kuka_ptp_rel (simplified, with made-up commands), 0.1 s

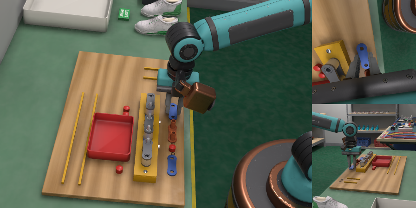R joints 8 -4 111 0 73 -75, 596 -74 35, 0 0 -100, -92 38 0, 21. Camera 1132 929 972, -33 -70 -63, -93 35 10

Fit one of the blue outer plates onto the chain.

PTP_REL {A1 -0.48, A2 0.74, A3 -2.45, A4 0.00, A5 1.71, A6 0.48}
GRIP(0.0)
